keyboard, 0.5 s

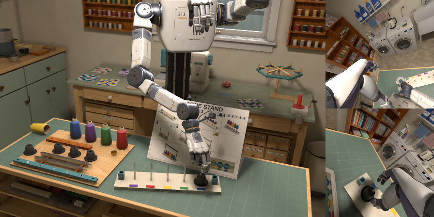R 169 739 1121, 4 100 -1, 32 -2 -95, 49, tips 15 15 125, 24 79 126, 6 78 125, -10 41 61, -22 40 55. L 121 206 1220, 0 100 0, -17 0 99, 96, tips 15 12 123, 21 -106 124, 4 -106 125, -13 -107 122, -28 -104 102. Base. Camera 840, 1 40 92, 100 -2 0

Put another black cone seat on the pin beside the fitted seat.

R> a90 r60 w33 e14 j1 z4 thumb 0 -2 0 middle 0 2 0 ring 0 0 2 little 1 -2 5
